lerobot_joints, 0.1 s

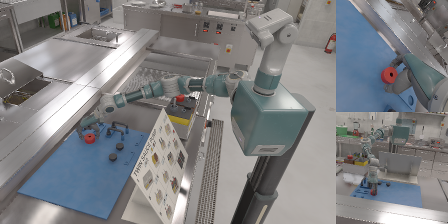R joints 63 40 -75 53 61 -41 24, 718 -318 38, -1 1 -100, 100 -6 -1, 60, tips 15 9 124, 23 84 126, 6 85 125, -10 40 66, -21 39 59. Torso joints 837. Base. Camera 475 683 892, -12 -82 -57, -99 10 8
{"j1.pos": 63.3, "j2.pos": 40.5, "j3.pos": -75.4, "j4.pos": 53.4, "j5.pos": 61.5, "j6.pos": -40.6, "j7.pos": 23.6, "grip.pos": 63, "thumb_x.pos": 14.8, "thumb_y.pos": 9.3, "thumb_z.pos": 124.1, "index_x.pos": 23.5, "index_y.pos": 84.2, "index_z.pos": 125.7, "middle_x.pos": 6.2, "middle_y.pos": 84.8, "middle_z.pos": 125.5, "ring_x.pos": -9.9, "ring_y.pos": 40.4, "ring_z.pos": 66.1, "little_x.pos": -21.2, "little_y.pos": 38.7, "little_z.pos": 59.2, "t1.pos": 837.4, "forward.pos": 0.0, "left.pos": 0.0, "turn_left.pos": 0.0}

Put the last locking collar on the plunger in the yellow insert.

{"j1.pos": 63.1, "j2.pos": 40.5, "j3.pos": -75.4, "j4.pos": 53.6, "j5.pos": 61.2, "j6.pos": -40.4, "j7.pos": 23.9, "grip.pos": 63, "thumb_x.pos": 14.8, "thumb_y.pos": 9.2, "thumb_z.pos": 124.1, "index_x.pos": 24.0, "index_y.pos": 84.8, "index_z.pos": 125.7, "middle_x.pos": 6.1, "middle_y.pos": 85.5, "middle_z.pos": 125.5, "ring_x.pos": -9.9, "ring_y.pos": 40.4, "ring_z.pos": 66.2, "little_x.pos": -20.6, "little_y.pos": 38.8, "little_z.pos": 58.4, "t1.pos": 837.4, "forward.pos": 0.1, "left.pos": 0.0, "turn_left.pos": 0.0}
